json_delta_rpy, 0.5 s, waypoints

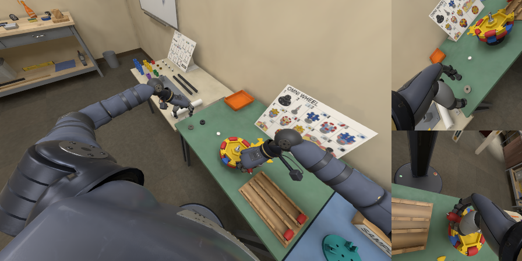R 406 -77 954, 19 -16 -97, -58 78 -24, 19, tips 15 30 124, 24 64 125, 7 65 125, -10 42 56, -22 42 51. L 518 329 978, 0 -1 -100, -68 73 -1, 61, tips 15 -9 125, 24 -85 126, 6 -85 126, -10 -40 66, -21 -39 59. Base. Camera 114 34 1521, 51 28 -81, 47 -88 0

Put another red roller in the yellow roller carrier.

{"right": {"position": {"x": 12.0, "y": 84.9, "z": 5.6}, "rotation": {"roll": -4.7, "pitch": -0.8, "yaw": 20.0}, "grip": 0.04, "thumb": {"thumb_x": 1.1, "thumb_y": 13.0, "thumb_z": -3.8}, "index": {"index_x": -1.2, "index_y": -6.4, "index_z": -1.1}, "middle": {"middle_x": -0.3, "middle_y": -5.4, "middle_z": -2.0}, "ring": {"ring_x": -0.1, "ring_y": 0.2, "ring_z": -0.1}, "little": {"little_x": 0.3, "little_y": 0.0, "little_z": -0.1}}, "left": {"position": {"x": 0.0, "y": 0.1, "z": 0.3}, "grip": 0.64, "thumb": {"thumb_x": -0.1, "thumb_y": -0.3, "thumb_z": 0.0}, "index": {"index_x": 0.0, "index_y": -0.2, "index_z": 0.0}, "middle": {"middle_x": 0.0, "middle_y": -0.2, "middle_z": 0.0}, "ring": {"ring_x": -0.1, "ring_y": 0.1, "ring_z": 0.0}, "little": {"little_x": 0.2, "little_y": -0.7, "little_z": -0.8}}}
